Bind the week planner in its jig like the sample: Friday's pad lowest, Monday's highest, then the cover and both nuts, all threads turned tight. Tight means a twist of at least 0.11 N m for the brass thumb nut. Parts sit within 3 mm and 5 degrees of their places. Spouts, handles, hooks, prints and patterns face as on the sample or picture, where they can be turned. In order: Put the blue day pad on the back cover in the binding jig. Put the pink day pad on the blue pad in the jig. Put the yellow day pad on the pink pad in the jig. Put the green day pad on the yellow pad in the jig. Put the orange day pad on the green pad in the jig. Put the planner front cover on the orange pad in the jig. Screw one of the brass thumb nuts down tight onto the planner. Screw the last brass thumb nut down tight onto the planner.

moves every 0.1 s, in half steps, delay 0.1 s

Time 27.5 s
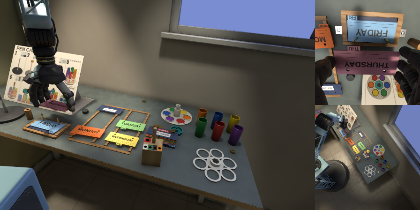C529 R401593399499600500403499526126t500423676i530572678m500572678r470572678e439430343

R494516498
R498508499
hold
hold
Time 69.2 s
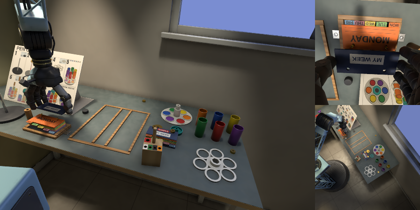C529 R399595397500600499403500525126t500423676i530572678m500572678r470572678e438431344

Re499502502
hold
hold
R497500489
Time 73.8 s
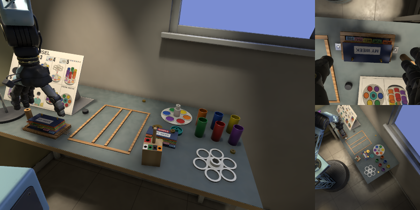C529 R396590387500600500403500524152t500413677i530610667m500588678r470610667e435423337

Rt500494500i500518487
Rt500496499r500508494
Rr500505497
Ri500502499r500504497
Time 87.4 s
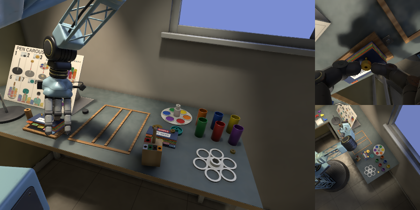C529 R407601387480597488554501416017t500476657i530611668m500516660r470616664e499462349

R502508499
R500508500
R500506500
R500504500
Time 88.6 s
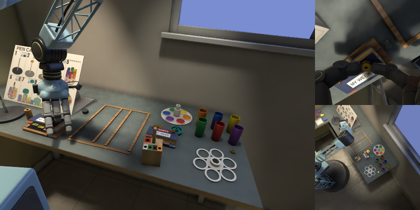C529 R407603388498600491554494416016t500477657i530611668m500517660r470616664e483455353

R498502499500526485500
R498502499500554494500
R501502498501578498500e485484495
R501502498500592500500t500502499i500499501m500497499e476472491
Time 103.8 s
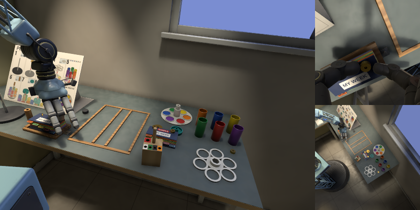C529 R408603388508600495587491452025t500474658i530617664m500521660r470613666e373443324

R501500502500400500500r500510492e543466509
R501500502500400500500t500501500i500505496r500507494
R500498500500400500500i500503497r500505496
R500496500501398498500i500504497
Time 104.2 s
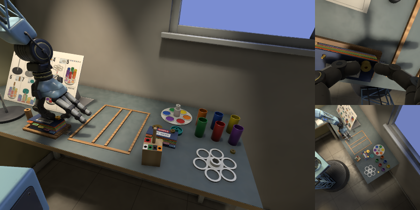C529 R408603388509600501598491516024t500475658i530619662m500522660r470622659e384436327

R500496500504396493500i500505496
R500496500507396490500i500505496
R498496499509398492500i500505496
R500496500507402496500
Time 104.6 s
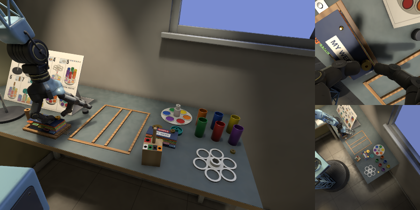C529 R408602388509599512558485580024t500475658i530623659m500522660r470625657e396429329

R502496501504408499500
R500496500502414501500
R500498500500418500500
R502500501498418499500
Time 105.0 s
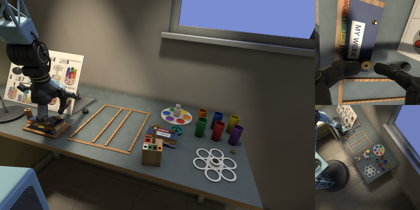C529 R407602389500598518494482598024t500475658i530624657m500522660r470625657e415425334

R502502501494416498500
R502504501489408495500
R501504498488400492500
R501504498492398493500
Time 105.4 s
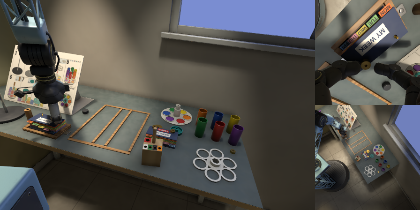C529 R407602388493599508426489567024t500475658i530624657m500522660r470625657e433427340

R502504499495398496500
R502504499498396499500
R502504499498396499500
R501502498500398500500
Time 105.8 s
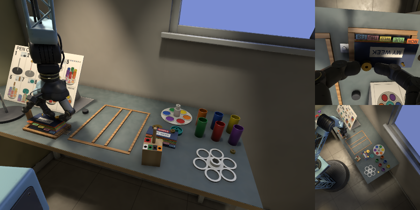C529 R407603388491600501401491505024t500475658i530624657m500522660r470625657e450432345

R501502498500398500500
R501502498500396500500e558532517
R500502500498396499500
R498500499498398499500
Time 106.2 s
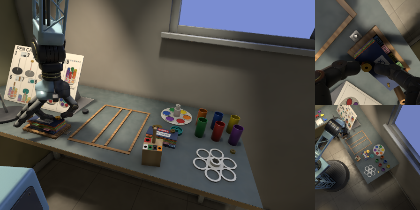C529 R407603388493600494426491434024t500475658i530624657m500522660r470625657e462439349

R502500501500398500500
R502500499500396500500
R501502498501396498500
R498502499501396498500
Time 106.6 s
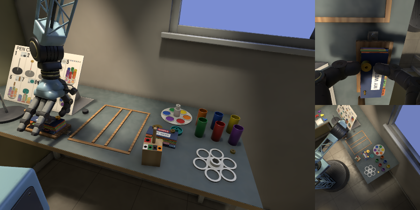C529 R408603388499600491494491401024t500475658i530624657m500522660r470625657e470446352

R498500499500404500500
R500500500500420500500
R500500500500442500500
R500500500500472500500
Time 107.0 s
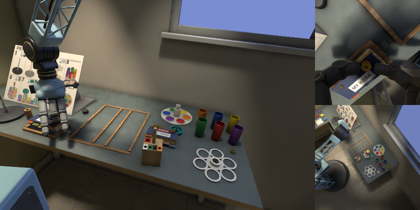C529 R408603388505600492556491418024t500475658i530624657m500522660r470625657e473450353

hold
R501500498500500500500
hold
R500500500
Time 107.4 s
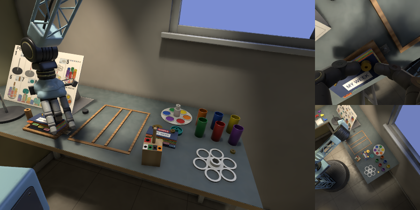C529 R408603388506600493562491422024t500475658i530624657m500522660r470625657e474450353

Rt500503500m500498500
R500502500t500505500m500495500
R500504500
Rt500499500m500495500
Rm500499500
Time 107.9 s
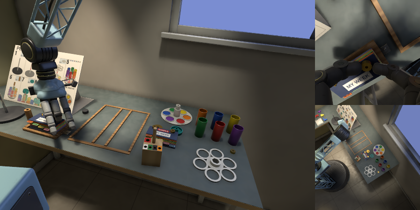C529 R408603388506600492562491422018t500477658i530624657m500518660r470625657e473451353

Rt500501499i500498502m500498499r500498502
R500502500502510501500i500495504r500495504
R500500500502534501500t500503499i500494505m500498499r500494505
R500500500500560500500i500494505r500494505
R500500500500584500500i500493505r500493505
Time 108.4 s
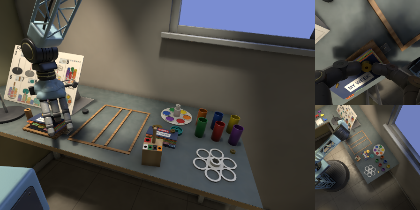C529 R408603388504600493548491413017t500477657i530619661m500517660r470620661e472449353

R498500499499598502500r500494505e486480492
R500498500499604502500i500495503m500498499r500495504
R500500500499604502500i500496503r500496503
R498500499500604500500i500497502r500500499
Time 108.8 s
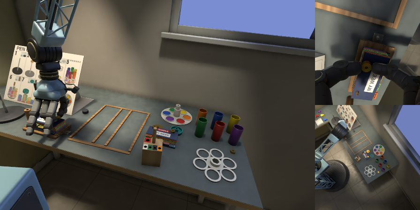C529 R407604388498600491477491403017t500477657i530612666m500518660r470613666e467443351

R500500500500604500500r500501499
R500500500499604502500r500499500
R500498500499604502500r500497502
R500498500499604502500
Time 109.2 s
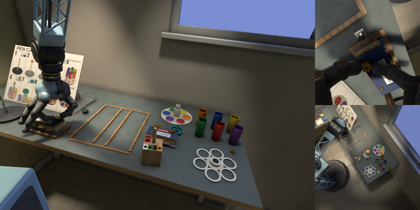C529 R407604388492600495416491447017t500477657i530610668m500518660r470612667e457436347

R500500500500604500500
R501498502500602500500
R500498500500602500500
R502498501499604502500
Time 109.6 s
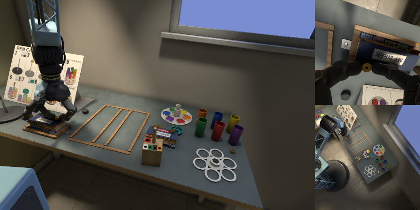C529 R407604388491600502403491522017t500477657i530610668m500518660r470610668e442431344

R500500500503604505500m500497499
R500500500508604509500
R500500500510600507500
R501500498509594505500
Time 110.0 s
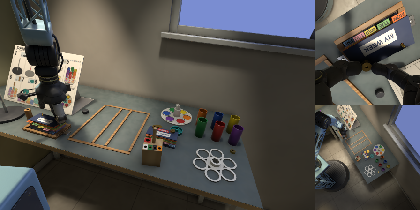C529 R407604389492599512447486584016t500478657i530610668m500517659r470610668e428427339

R500500500506588502500
R500500500502584501500
R498502499500582500500t500502500
R498502499498586499500
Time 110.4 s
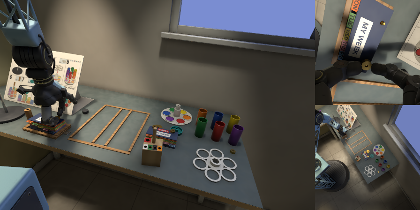C529 R408603389502598517517483597015t500478657i530610668m500516659r470610668e409427334

R498502499494594500500
R498502499491600503500
R498502499491602508500
R500502500493604508500
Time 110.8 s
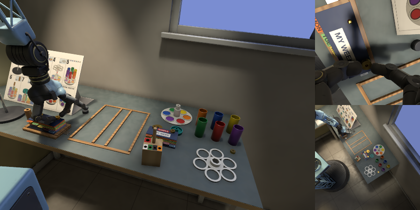C529 R408603388509599509572487568015t500478658i530610668m500516659r470610668e391432329

R501502498494604505500
R498502499498602501500m500499500
R498504499500600500500
R501504498499598502500t500502499m500499500
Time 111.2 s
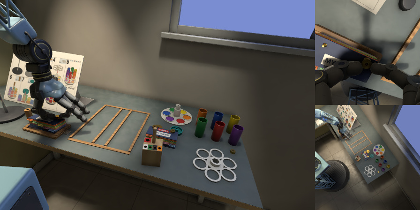C529 R408603388509600500600491498014t500478658i530610668m500516659r470610668e378440325

R501504498498598501500
R502504499498598501500m500498500
R502504501498600499500
R504502499498600499500
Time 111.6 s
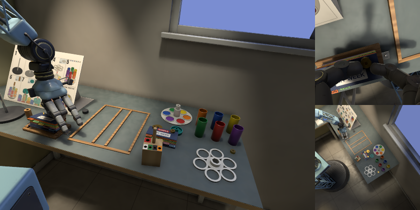C529 R407603388506600494572492431013t500479657i530610668m500515659r470610668e369447324

R505502497498598501500
R506504495499596502500e479528500
R506504495499584502500
R504504495498566501500
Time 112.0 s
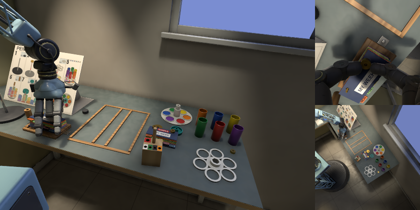C529 R407603388501600492509492401015t500477658i530610668m500515660r470610668e364453323

R505502497498538499500
Rt500502500
hold
hold
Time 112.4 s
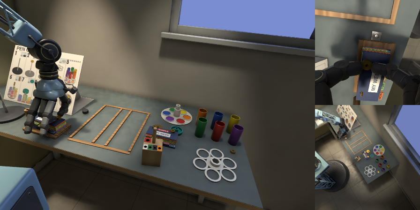C529 R407603388499600492484492402015t500478658i530610668m500517660r470610668e363454323

Rt500501500
R505500497498494501500m500499500
R505500497498472501500t500499500m500501500
R505500497500446500500
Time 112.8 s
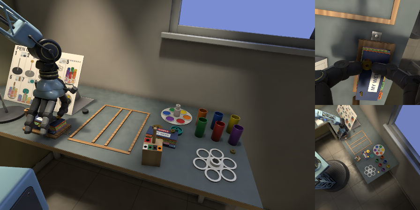C529 R407603388499600491492491401016t500478658i530610668m500518661r470610668e364453323

R503500497500422500500t500498500e512484501
R503500497498408499500m500501500
R501500498499402498500t500496500m500503500
R502498501501400498500t500496500
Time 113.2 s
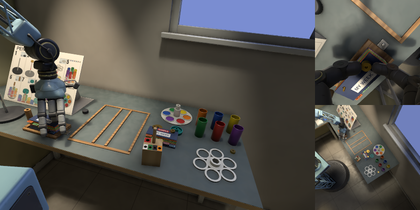C529 R408603388505600492553491416020t500476658i530610668m500519661r470610668e368448324

R501498498500400500500
R502500501500402500500t500499500i500507495m500502500r500507495
R500500500501402498500t500501500i500511492r500511492
R500498500501402498500t500502500i500512491r500512491e540468506
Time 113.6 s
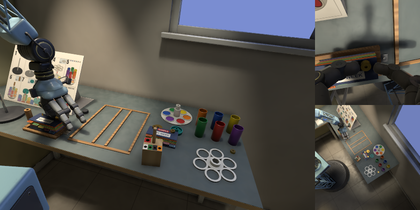C529 R408603388509600498596491474025t500474658i530615664m500522661r470615665e376441325

R500498500500400500500m500501499r500508493
R502498501500398500500i500505496r500505496
R501496502501396496500
R498496499505396491500r500502499
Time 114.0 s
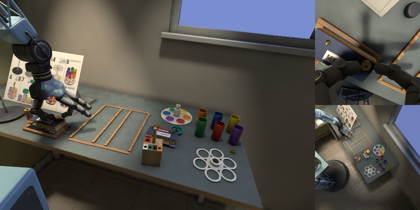C529 R408603388509599506582489557024t500475658i530624657m500523660r470625657e388433328

R498498499509398490500
R500496500509398492500
R502496499506402495500r500501499
R500496500502410499500r500502498
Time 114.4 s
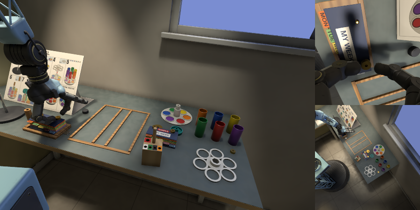C529 R408602389505598517520482596024t500475658i530624657m500523660r470623659e402428330

R499498502502416501500
R500500500499418502500
R501502498496418501500
R502502501492414498500r500503497
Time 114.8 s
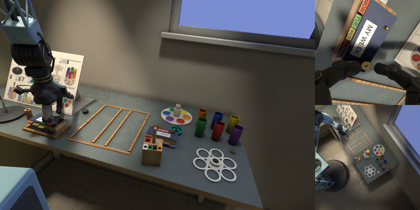C529 R407602389495599516467483593024t500475658i530624657m500523660r470623659e422426336

R500504500487406494500
R501504498488400492500
R502504501493396494500
R502504499497396497500
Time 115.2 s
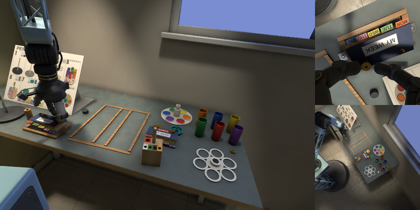C529 R407602388492600505412491546024t500475658i530624657m500523660r470623659e438429342

R502504499498398499500
R501504498500398500500
R501502498500396500500e565528519
R501502498500396500500
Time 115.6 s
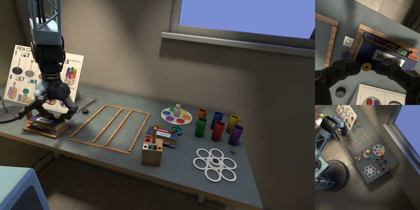C529 R407603388492600498405491471024t500475658i530624657m500523660r470622659e453434346

R500502500500398500500
R502500501500398500500
R501500498498396499500
R501500498501396498500
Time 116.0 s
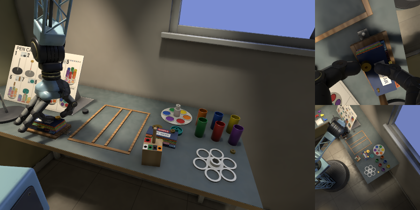C529 R407603388496600492453491412024t500475658i530624657m500523660r470622659e465441350

R500502500501396498500
R499502498500398500500
R500500500500398500500
R500500500500408500500
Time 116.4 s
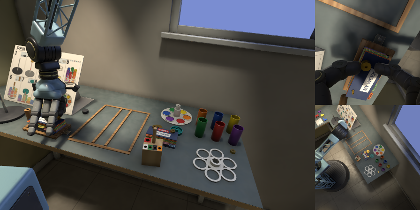C529 R408603388502600491528491404024t500475658i530624657m500523660r470622659e472448352

R500500500501424498500
R500500500500450500500
R500500500500480500500
hold
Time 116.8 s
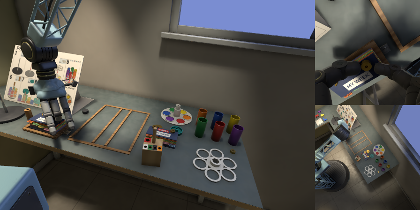C529 R408603388505600493562491422024t500475658i530624657m500523660r470622659e473450353

hold
R500502500500500500500t500502500m500498500r500502498
R502504501t500505500m500495500
hold
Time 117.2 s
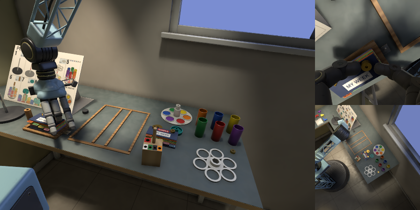C529 R408604388506600493562491422019t500477658i530624657m500520660r470622660e473450353

Rt500499500m500495500
Rm500495500
R501502498500504500500t500500499m500499499
R500500500500526500500t500502499i500497503m500499499r500499500
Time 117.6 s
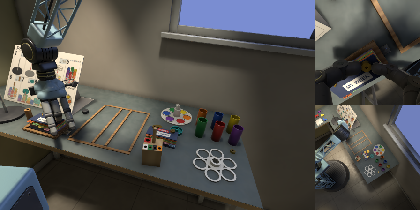C529 R408604388505600493561491421018t500476658i530624657m500517660r470621660e473450353

R500500500500552500500t500504499i500494505m500498499r500498502
R500500500500578500500i500494505r500497502
R498500499500596500500i500495504r500499501
R500500500499604502500t500502500i500494504
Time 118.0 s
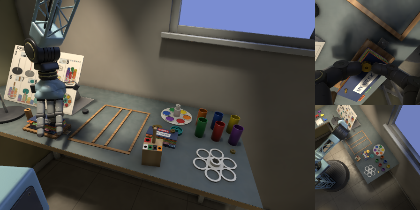C529 R407604388501600491512491401017t500478657i530618662m500518660r470615665e469447352

R500500500499604502500i500495504e481476488
R501500498499604502500i500495504r500501499
R500500500500604500500i500495503
R500500500500604500500i500498501
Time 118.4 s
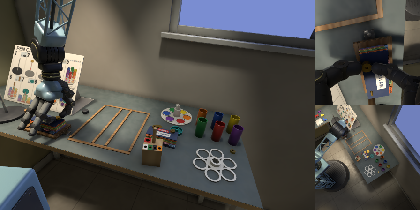C529 R407604388495600493439491421017t500478658i530612667m500518660r470616665e463440349

R500500500499604502500i500499500r500498501
R500498500499604502500i500499501r500497502
R500498500500604500500
R500500500500604500500r500496503
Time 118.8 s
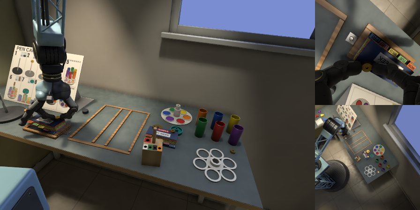C529 R407604388491600499401491487017t500478658i530610668m500518660r470614666e451434346

R500500500499604502500
R500500500499602502500
R500500500501602502500
R500500500507604506500
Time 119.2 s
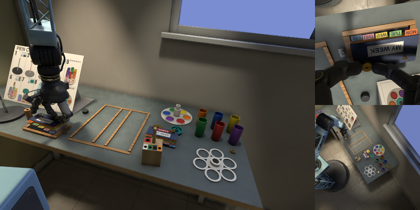C529 R407604388492600506421490560017t500478658i530610669m500518660r470610668e436429342

R500500500512602510500
R501500498510596507500
R501500498506590502500
R498502499502586501500
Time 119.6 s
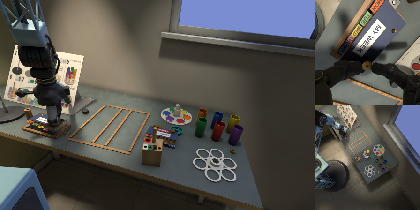C529 R408603389496598517482483597016t500478657i530610669m500517660r470610668e420427336

R498502499500584500500
R500502500498584499500
R498502501496590501500t500502500i500500499m500497499r500501499
R496502501493598502500
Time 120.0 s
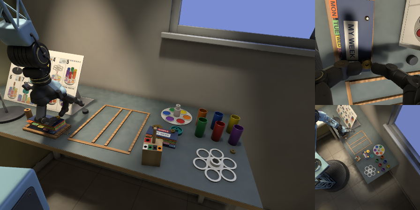C529 R408603388507599513553485584015t500478658i530609669m500516660r470610668e400429331

R498502501492602506500m500498499
R498502499491604508500r500499501
R500504500494604507500t500502499
R500504500497604503500i500500501
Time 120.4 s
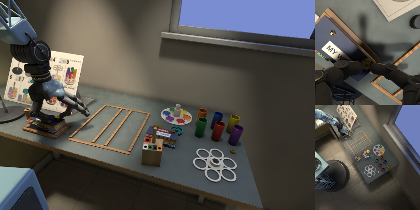C529 R408603388508600503594491532014t500478658i530609668m500516659r470610668e385435327

R499504498500600500500r500500499
R501502498500598500500
R501502498498598499500
R502504499498600501500r500500501
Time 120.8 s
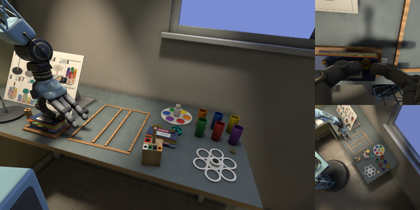C529 R408603388508600497591491459014t500478658i530610669m500516659r470610668e373443324

R502504499499600502500i500500499r500499501
R502504499499598502500
R503504497498598501500m500500501r500501499
R503504497498598501500r500500499e473534500
